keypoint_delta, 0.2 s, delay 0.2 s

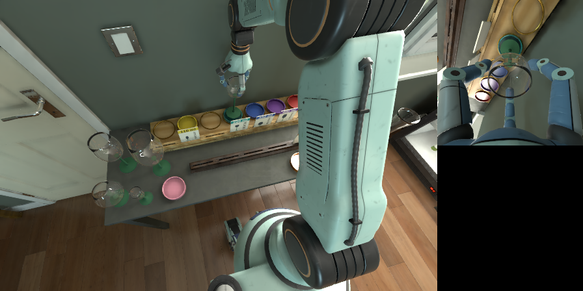R 69 505 534, 0 100 -1, -24 1 97, 69, tips 0 -43 146, 36 21 146, -37 21 146. Base. Head -14 62. Camera 717, 0 88 47, 100 0 0

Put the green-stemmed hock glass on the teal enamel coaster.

R500504500496501514503500486t500512498i484491496m515490496 B500500500 E501500
